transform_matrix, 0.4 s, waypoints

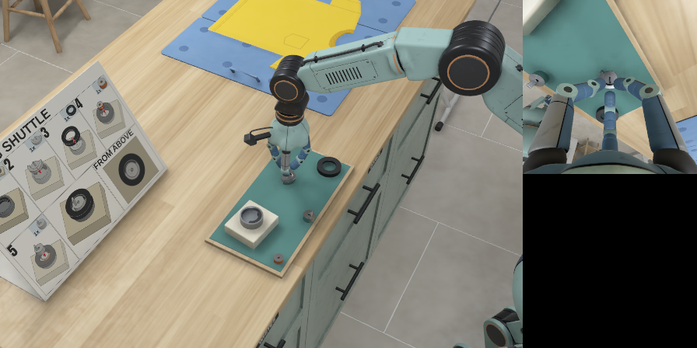R 519 351 55, 0 0 -100, 71 -70 0, 14, tips 0 -16 146, 13 8 147, -13 8 147. Base. Camera -265 991 1126, 55 -40 -74, -59 -81 0
matrix: 0.704 0.710 0.002 0.519 0.710 -0.704 0.002 0.351 0.003 0.000 -1.000 0.055; gripper: 0.014; thumb: 0.000 -0.016 0.146; index: 0.013 0.008 0.147; middle: -0.013 0.008 0.147
base: 0.000 0.000 0.000

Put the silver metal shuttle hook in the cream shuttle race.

matrix: 0.704 0.710 0.002 0.519 0.710 -0.704 0.002 0.352 0.003 0.000 -1.000 0.036; thumb: 0.000 -0.015 0.146
